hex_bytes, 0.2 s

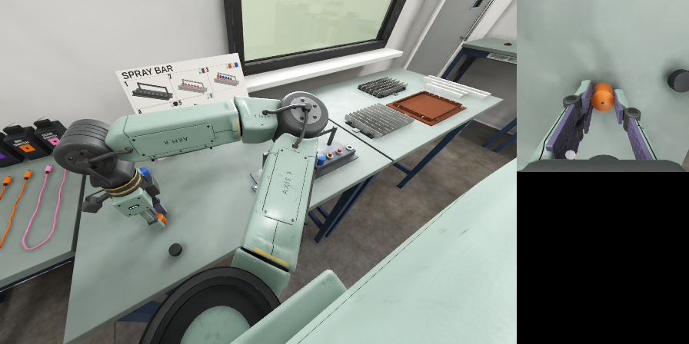R -272 427 217, 0 100 0, 49 0 -87, 28. Base. Camera 454, 0 74 67, 100 0 0

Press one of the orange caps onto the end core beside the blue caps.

8118047B0800800800DFD800800800
